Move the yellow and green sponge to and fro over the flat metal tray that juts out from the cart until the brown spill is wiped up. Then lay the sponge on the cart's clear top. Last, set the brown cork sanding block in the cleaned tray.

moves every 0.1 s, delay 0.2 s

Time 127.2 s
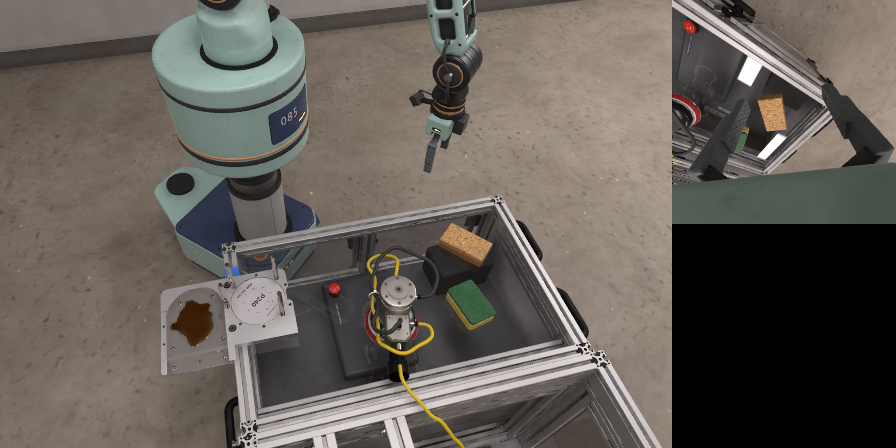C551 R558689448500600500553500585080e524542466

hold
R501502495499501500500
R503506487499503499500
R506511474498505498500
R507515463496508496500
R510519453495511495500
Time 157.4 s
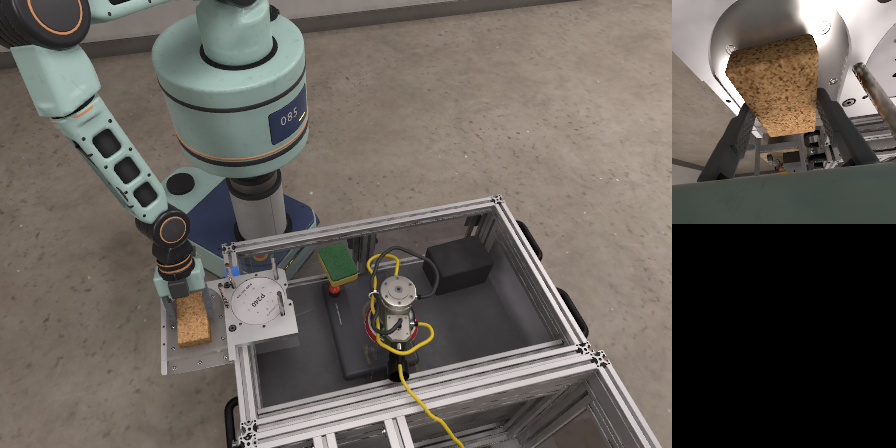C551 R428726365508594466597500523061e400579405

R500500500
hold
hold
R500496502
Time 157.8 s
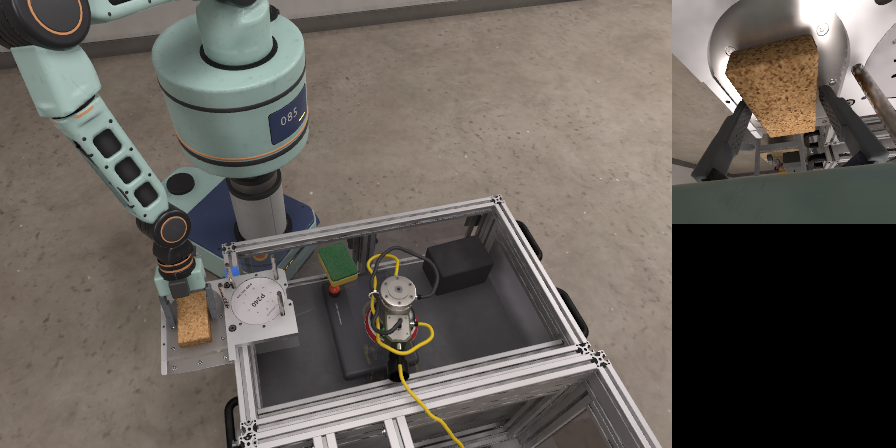C551 R428726365508594466597500523073e400580405

R499490504
R498481507
R497472509
R497465512e497466514
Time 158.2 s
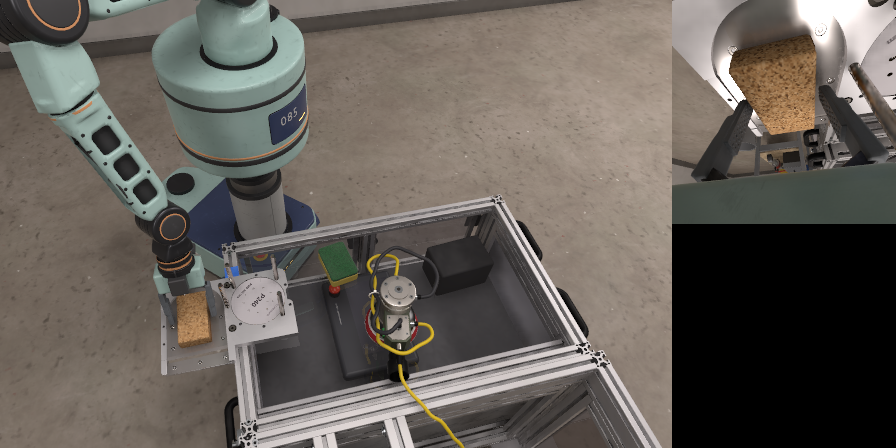C551 R427721366508594466597500523073e400576406

R497461514e497462517
R496463514501500500507e499463518
R497467512e502467516
R498473509e502473514
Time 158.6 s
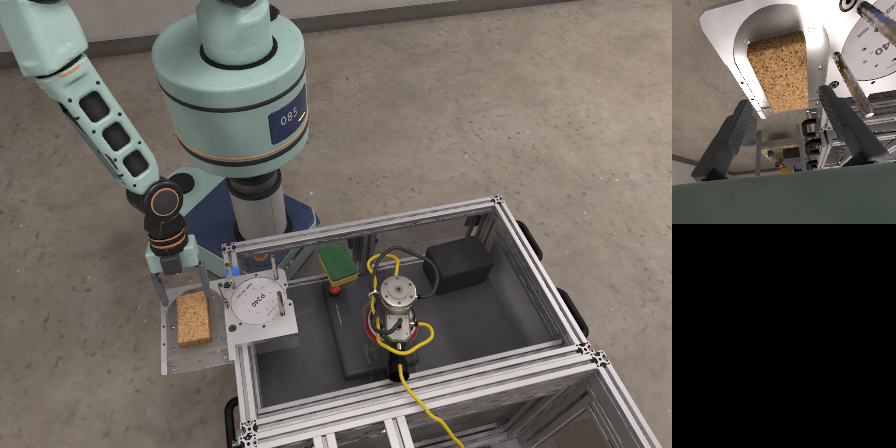C551 R426709371508594466597500523073e399563412

R499479507e502479511
R499486505e501487508
Re501493504
hold
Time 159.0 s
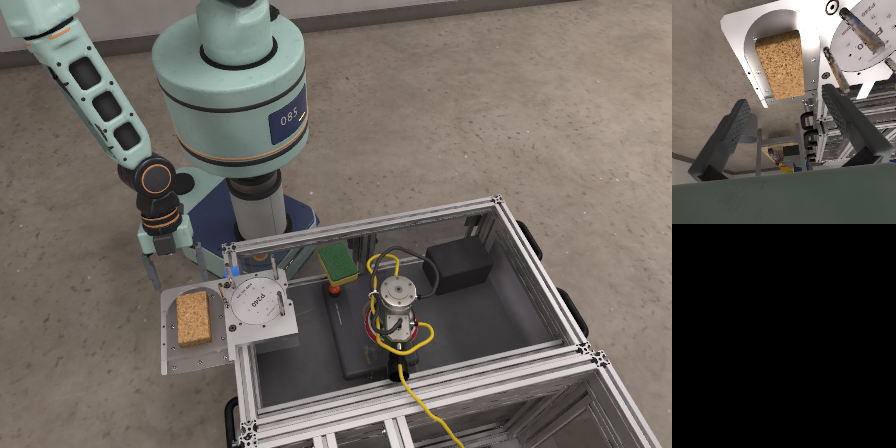C551 R426701374508594467597500523080e400555417

hold
hold
hold
hold
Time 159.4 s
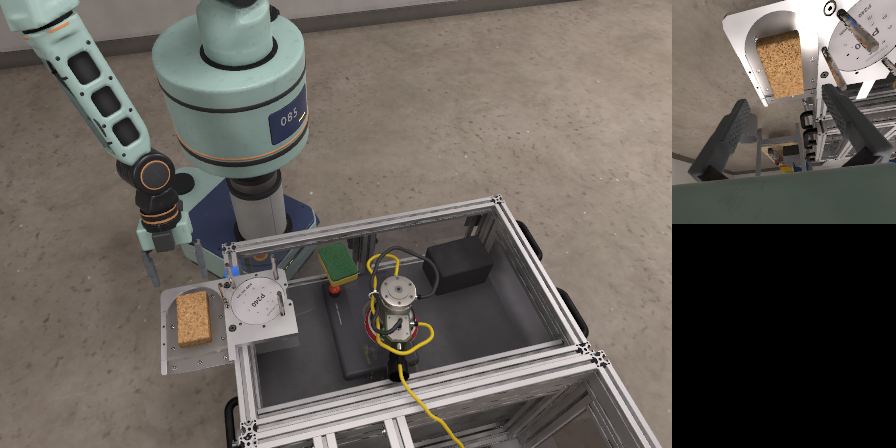C551 R426700374508594467597500523080e400554417

hold
hold
hold
hold
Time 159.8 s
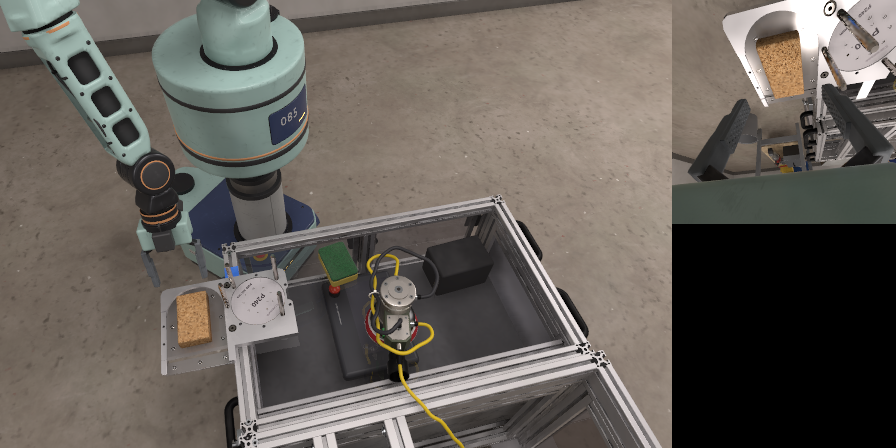C551 R426700374508594467597500523080e400554417

hold
hold
hold
hold
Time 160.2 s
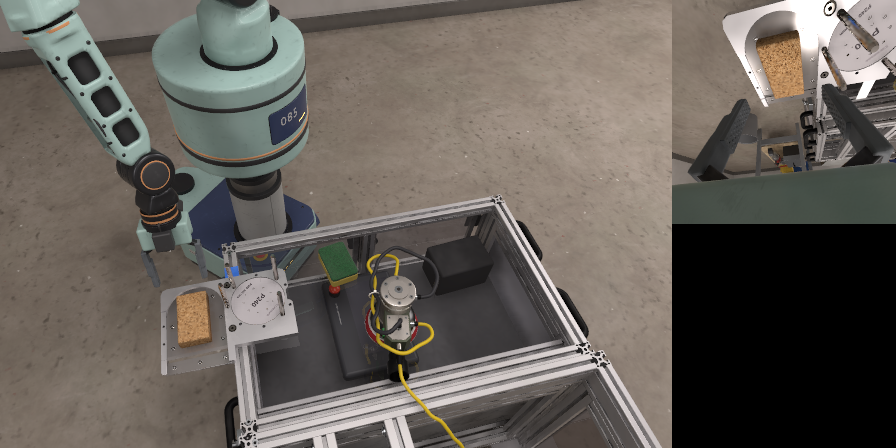C551 R426700374508594467597500523080e400554417

hold
hold
hold
hold
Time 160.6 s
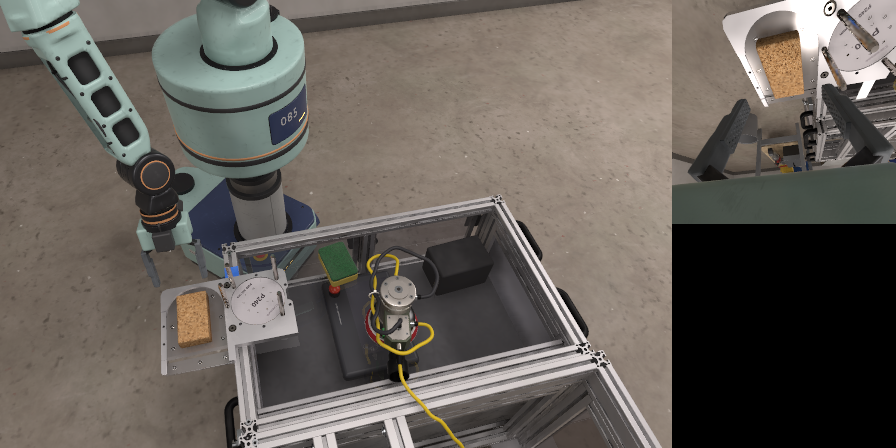C551 R426700374508594467597500523080e400554417

hold
hold
hold
hold
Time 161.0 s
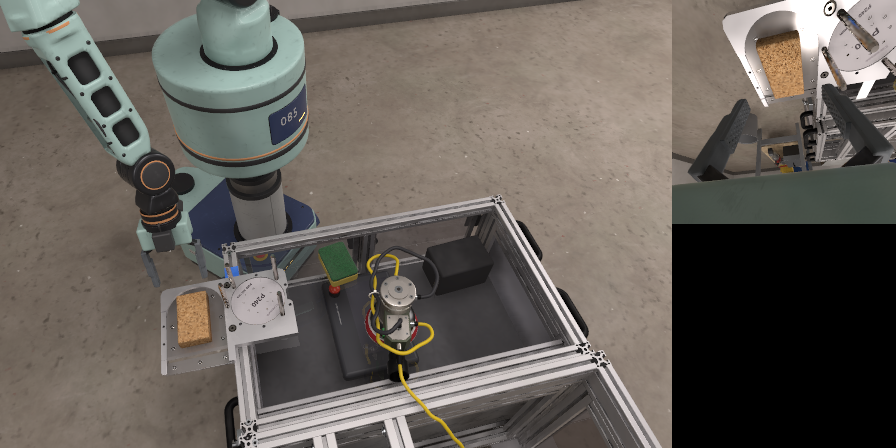C551 R426700374508594467597500523080e400554417

done
